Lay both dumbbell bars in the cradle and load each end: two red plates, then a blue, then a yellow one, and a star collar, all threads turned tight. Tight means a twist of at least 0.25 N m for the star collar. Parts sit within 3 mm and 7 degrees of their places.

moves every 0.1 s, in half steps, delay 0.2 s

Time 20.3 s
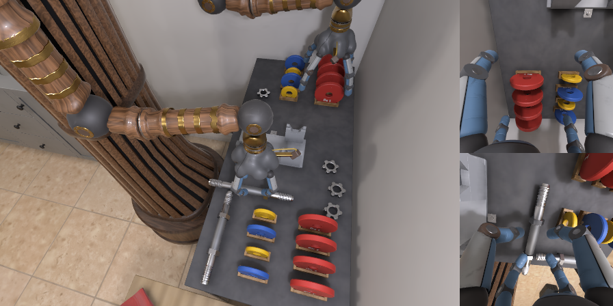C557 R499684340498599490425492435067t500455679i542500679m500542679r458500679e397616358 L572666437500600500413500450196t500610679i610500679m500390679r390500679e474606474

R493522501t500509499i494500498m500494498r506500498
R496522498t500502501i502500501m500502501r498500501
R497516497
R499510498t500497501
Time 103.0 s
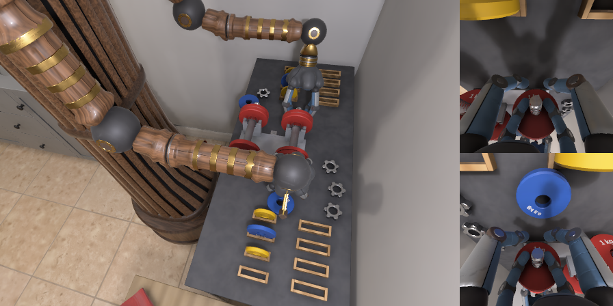C557 R528689347512589543448468580049t500466679i535500679m500534679r466500679e420613343 L546690411488589456585532542048t500534679i535500679m501467678r466501679e453613465

R478488426m502499500r502499499 Lm496494501r496498501
R478462423m502498499
R479436436 Lm496494502r496498502
R471424470
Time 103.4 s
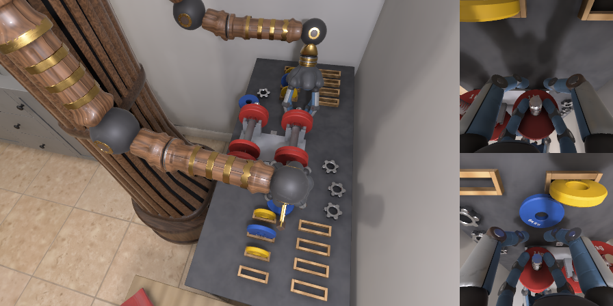C557 R526688337512589543448468579052t500466679i535500679m499537679r464501679e419613341 L546690412488589456585532542049t500534679i535500679m500466678r466500678e453613465

R457428503
R429462528 Lr496498501
R401500545 Lm496494502
R383524552 Lr496498501
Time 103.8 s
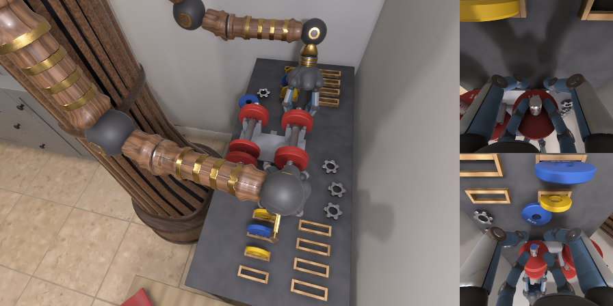C557 R519674329513589543448469580050t500465679i535500679m500535679r465500679e415614343 L546690412488589456585533542049t500534679i535500679m500466678r465500679e453613465

R382532553
R399548543
R424560532e452494555
R456558517 Lm496493502
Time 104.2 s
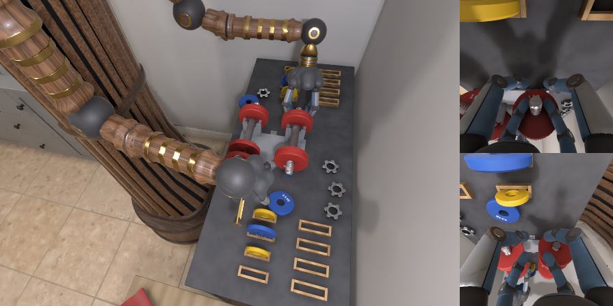C557 R497677339513589543448469580050t500465679i535500679m500535679r465500679e396616360 L546690412488589456585533542049t500534679i535500679m500466679r465500679e453613465

R483544507
R496524501
hold
L496498493
